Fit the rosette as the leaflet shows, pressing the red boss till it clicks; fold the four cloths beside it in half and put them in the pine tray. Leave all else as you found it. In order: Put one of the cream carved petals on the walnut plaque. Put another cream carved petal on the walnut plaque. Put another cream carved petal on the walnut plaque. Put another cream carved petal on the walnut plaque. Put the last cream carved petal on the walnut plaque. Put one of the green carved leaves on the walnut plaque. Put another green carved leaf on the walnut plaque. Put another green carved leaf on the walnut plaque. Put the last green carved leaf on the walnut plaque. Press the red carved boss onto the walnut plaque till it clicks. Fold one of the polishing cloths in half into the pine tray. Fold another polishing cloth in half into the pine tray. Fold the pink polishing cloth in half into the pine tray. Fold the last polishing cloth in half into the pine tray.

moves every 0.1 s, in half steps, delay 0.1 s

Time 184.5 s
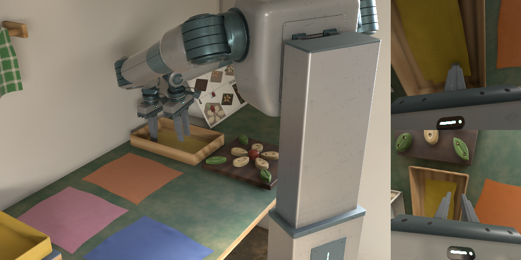C526 R487702653510598514443517420030e559613666 L454723690500600500442500419000e448621611

L502478497499500502510
L502456494
L494424487502496501500
L487404472500492500510
L473396457500486500500
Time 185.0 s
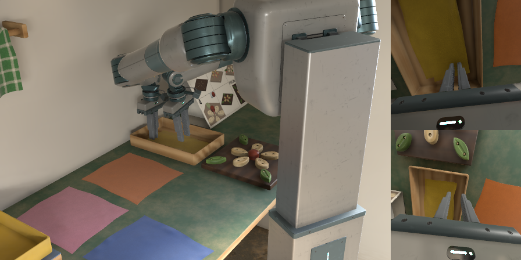C526 R487702653510598514443517420030e559613666 L454718689500600500442500419010e444618610

L467400441498480499507
L462412430500476500500
R503496499500498500503 L460424425500470500505
R500492496497492501500 L463442421498466499500
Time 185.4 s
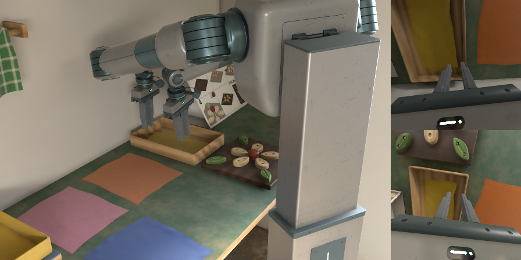C526 R487702653510598514443517420030e559613666 L448701681499600501451500413027e430609601

R498486492493484503504 L466458419498460499505
R496478488490474505500 L469468416498458499500
R493470486487464506505 L469472416498458499504
R492464483486458507500 L469472416498458499500
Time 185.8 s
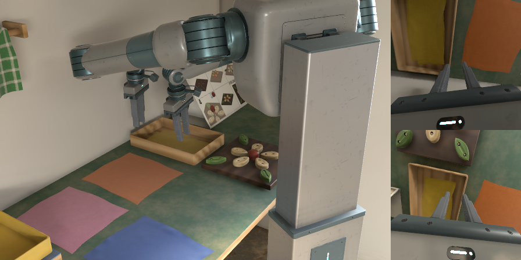C526 R486700651508599512449514415037e560612667 L442693668499600501471500404037e419604588

R490462482484456506503 L469472416498458499505
R487464482484456506500 L469472416500456500500
R485468483487456506500 L469472416500456500505
R478474486491454503500 L469472416500456500500
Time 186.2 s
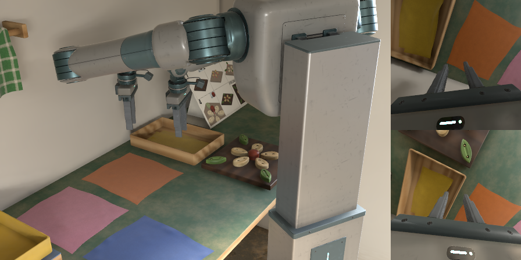C526 R484695649503600505469506405045e563609670 L437689655500600500492500400046e411602574

R469480489493452503500 L470474417498458499500
R460482491497452501500e461480482 L474478419498458499500
R459484493500452500503e455478478 L478484419498458499500
R459484493502452501500 L484490421500458500500
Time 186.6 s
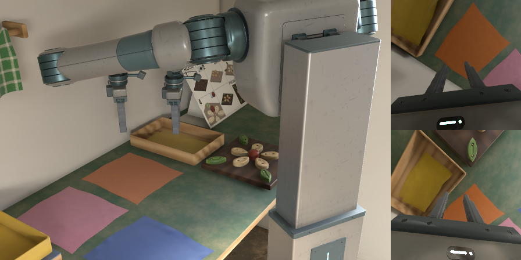C526 R480691647500600500495500400045e560607669 L431685641500600501518501402051e405599560

R460486491500452500500 L489496421500456500500
R459484493500452500500 L492498424500456500500
R459484493500452500500 L492498424498456499500
R459484493502454501500 L492498424498458499500
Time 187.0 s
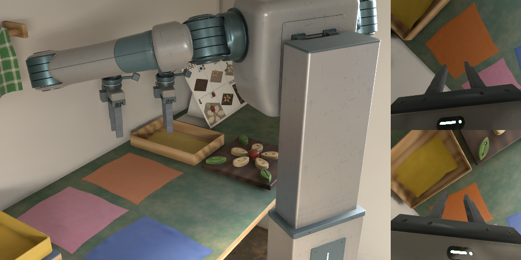C526 R471689646501600500527500404048e553604665 L428684626500600501545501411051e402597547

R459484493501454503503 L492498424500458500500
R461484494501452503500 L492498424500458500500
R462484492499452502500 L493496426500458500500
R460484491500452500500 L493496436500464500500
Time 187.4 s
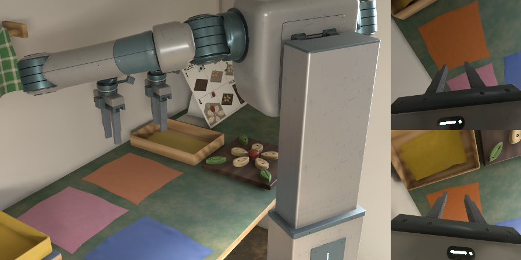C526 R464686645500600500553500415051e547602661 L426684613500600500566501425051e401595534

R460486491500454500500 L496498450500472500500
R466488495502460501500 L498498470500484500500
R476490497502468501500
R487492499
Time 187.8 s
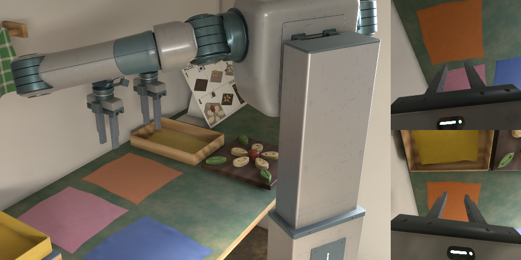C526 R457684644501600500574499432051e540600655 L424684604500600501578501438051e401593525

hold
hold
hold
hold
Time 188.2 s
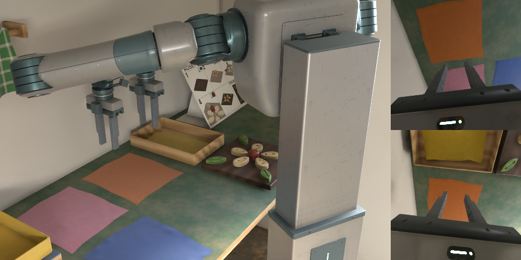C526 R455684644500600500579500439051e539600653 L424684604500600500579500439051e401593525

hold
L503500499
R504508498e493504496 L503508499e500508504
R504524498e493522496 L503524499e500524504
R504544498e494542494 L503542499e500544504
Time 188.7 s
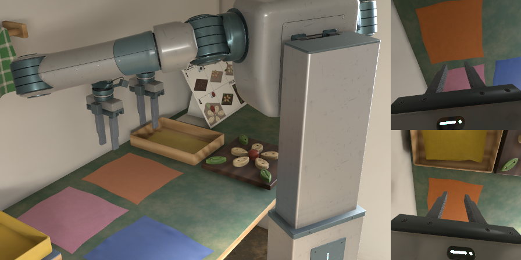C526 R455684643500600500579500438051e539600653 L424685604500600500579500439051e401593525

R501556498e494558491 L503556499e500556504
R503564499e494564491 L503564499e501562506
R503560499e495562492 L503560499e500560504
R503552499e496558495 L504552498e501558503
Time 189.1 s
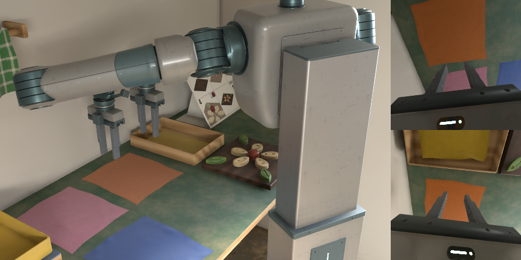C526 R455694643500600500579500438051e538608653 L424695604500600500579500439051e401601526

R503538499e497550498 L504538498e500552500
R504522498 L504522498
hold
hold
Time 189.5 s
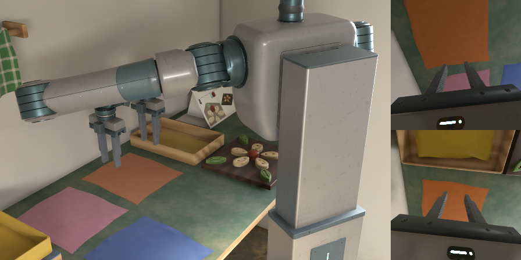C526 R455701643500600500579500438051e538616653 L425701604500600500579500438051e401610525

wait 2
R503498499
hold
R503504499 L503504499
R503518499 L503516499
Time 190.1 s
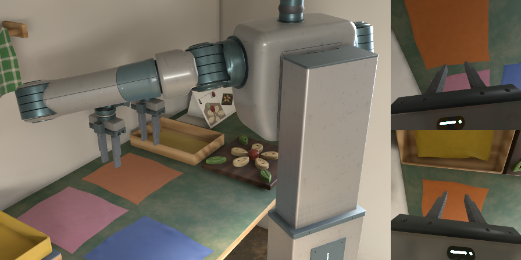C526 R455701643500600500579500438051e538617653 L424701604500600500579500438051e401610525

R504538498500500500493 L501536498500500500493
R504556498 L501556498
R505570496500500500494 L501570498500502500492
R504576498 L500576500
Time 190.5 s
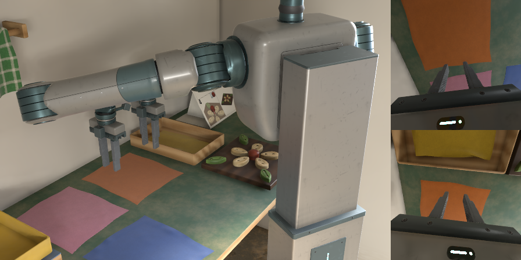C526 R455705643500600500579500438044e538620652 L424705604500600500579500439044e401612526

R504572498499502502500 L501572498500502500497
R504558498 L501558498
R504544498 L501542498
R504530498 L503530499
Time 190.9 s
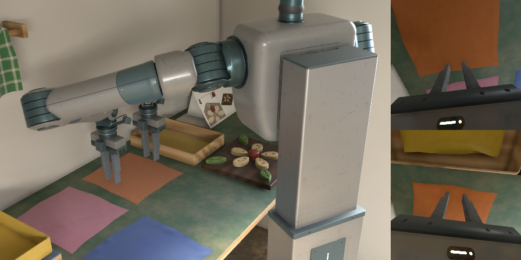C526 R455719643500600499578499438039e538628648 L424719604500600500578500438036e402618529

R504522498500500500497 L503522499
R503516499 L503518499
R503514499 L503514499
R503510499 L503510499
